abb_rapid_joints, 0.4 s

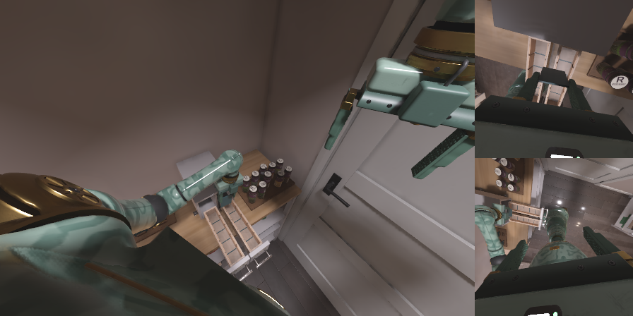R joints 124 20 -93 100 -94 114 -137, 347 -43 1492, 0 0 -100, 0 -100 0, 110. L joints 18 25 -23 93 84 -139 140, 377 276 1054, -14 5 -99, 89 -43 -15, 55. Torso joints 620. Base. Head 32 45. Camera 83 42 1661, 61 37 -70, 52 -85 0
T_ROB_R: MoveAbsJ [124.5,19.9,-93.1,100.3,-94.3,113.8,-137.3], vmax, fine, tool0;
T_ROB_R: g_MoveTo 110.0;
T_ROB_L: MoveAbsJ [18.0,25.3,-23.3,93.5,84.1,-139.0,140.5], vmax, fine, tool0;
T_ROB_L: g_MoveTo 55.0;
Set_torso [619.7];
Set_base [0.0,0.0,0.0];
Set_head [31.5,44.6];

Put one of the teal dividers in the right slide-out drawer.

T_ROB_R: MoveAbsJ [124.4,20.0,-93.0,100.4,-94.3,113.7,-137.2], vmax, fine, tool0;
T_ROB_L: MoveAbsJ [21.1,20.7,-26.0,81.7,70.1,-125.2,129.0], vmax, fine, tool0;
T_ROB_L: g_MoveTo 47.0;
Set_base [0.0,-0.1,0.0];
